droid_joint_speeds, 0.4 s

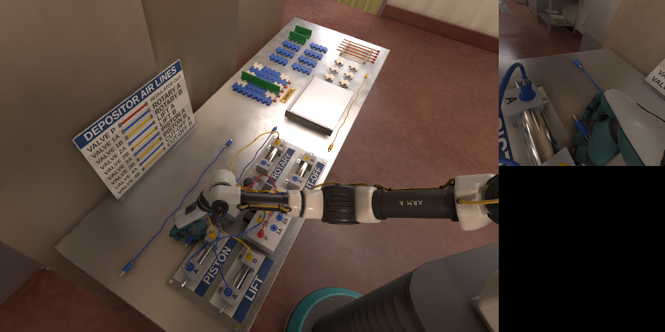R joints 33 29 56 47 -58 -7, 584 -426 851, 4 34 -94, 99 -15 -1, 11, tips 18 28 107, 17 66 107, 6 44 74, -10 40 66, -21 39 60. Torso joints 411. Base. Camera 546 -93 1688, -20 -55 -81, -96 26 7

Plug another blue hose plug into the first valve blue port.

[0.13, -0.02, -0.22, 0.01, 0.05, -0.12, 0.89, 0.000, 0.000, 0.000, 0.000, 0.000, 0.000, 0.000, 0.000, 0.000, 0.000, 0.000, 0.000, 0.000, 0.000, 0.000, 0.000, 0.000, 0.000, 0.000]
